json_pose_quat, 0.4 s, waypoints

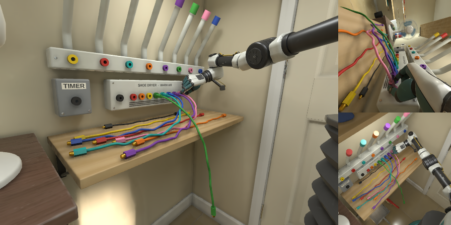R 591 -570 904, 72 4 -69, 19 95 25, 2, tips 21 37 123, 15 61 125, 7 46 62, -10 43 55, -22 42 51. Base. Camera 328 265 979, 37 -91 -20, -92 -38 3
{"arm": {"position": [0.591, -0.570, 0.904], "rotation": [0.386, 0.138, 0.908, 0.081], "gripper": 0.002, "thumb": [0.021, 0.037, 0.123], "index": [0.015, 0.061, 0.125], "middle": [0.007, 0.046, 0.062], "ring": [-0.010, 0.043, 0.055], "little": [-0.022, 0.042, 0.051]}, "base": [0.000, 0.000, 0.000]}

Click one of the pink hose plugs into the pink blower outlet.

{"arm": {"position": [0.589, -0.571, 0.902], "rotation": [0.390, 0.142, 0.907, 0.077], "gripper": 0.000, "thumb": [0.022, 0.036, 0.123], "index": [0.016, 0.062, 0.125], "ring": [-0.010, 0.043, 0.056], "little": [-0.021, 0.041, 0.051]}, "base": [0.000, 0.000, -0.001]}
